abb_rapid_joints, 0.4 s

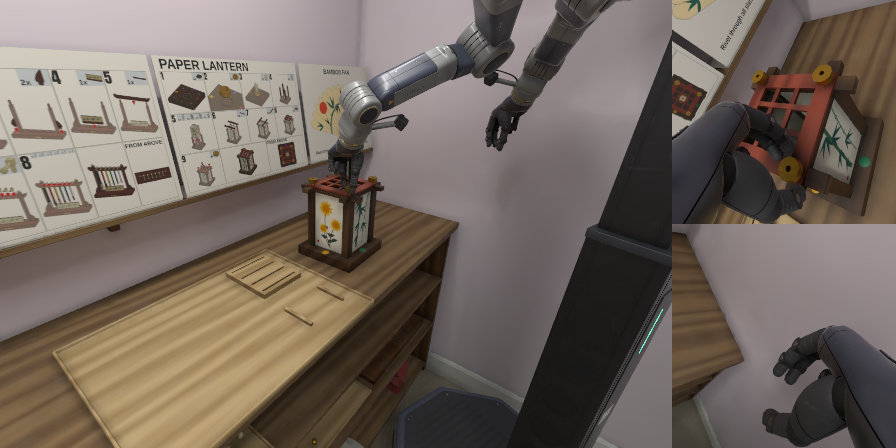R joints -97 76 139 131 -24 -33 -30, 303 -199 327, 0 0 -100, 83 -56 0, 34, tips 15 23 125, 24 71 126, 6 71 125, -10 40 67, -21 39 60. L joints -47 59 128 102 -10 -74 -110, 409 223 235, 0 0 -100, -93 37 0, 34, tips 15 -22 124, 24 -71 125, 6 -71 126, -10 -41 63, -22 -40 58. Torso joints 836. Base. Camera -256 693 498, 76 -49 -41, -53 -85 3
T_ROB_R: MoveAbsJ [-96.8,75.6,139.3,131.5,-23.9,-32.8,-30.2], vmax, fine, tool0;
T_ROB_R: g_MoveTo 33.7;
T_ROB_R: Set_thumb [14.9,22.6,124.6];
T_ROB_R: Set_index [23.8,71.3,125.5];
T_ROB_R: Set_middle [6.3,71.2,125.1];
T_ROB_R: Set_ring [-9.8,40.2,66.6];
T_ROB_R: Set_little [-21.2,39.2,59.9];
T_ROB_L: MoveAbsJ [-46.9,59.5,127.9,101.8,-9.8,-74.5,-110.2], vmax, fine, tool0;
T_ROB_L: g_MoveTo 34.0;
T_ROB_L: Set_thumb [15.0,-22.0,124.4];
T_ROB_L: Set_index [23.8,-70.8,125.4];
T_ROB_L: Set_middle [5.9,-71.3,125.8];
T_ROB_L: Set_ring [-9.9,-40.8,62.9];
T_ROB_L: Set_little [-21.7,-39.7,58.2];
Set_torso [836.4];
Set_base [0.0,0.0,0.0];

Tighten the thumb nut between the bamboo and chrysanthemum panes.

T_ROB_R: g_MoveTo 33.8;
T_ROB_R: Set_thumb [15.0,22.8,124.6];
T_ROB_R: Set_index [23.7,70.9,125.5];
T_ROB_R: Set_middle [6.3,70.7,125.0];
T_ROB_R: Set_ring [-9.9,41.1,66.1];
T_ROB_R: Set_little [-21.3,39.1,59.7];
T_ROB_L: MoveAbsJ [-47.0,59.4,127.8,101.8,-9.9,-74.6,-110.3], vmax, fine, tool0;
T_ROB_L: g_MoveTo 22.3;
T_ROB_L: Set_thumb [15.1,-28.0,124.5];
T_ROB_L: Set_index [23.8,-65.8,125.4];
T_ROB_L: Set_middle [5.9,-64.2,125.8];
T_ROB_L: Set_ring [-9.9,-39.8,65.9];
T_ROB_L: Set_little [-20.7,-38.7,59.2];
Set_base [0.0,-0.1,0.0];
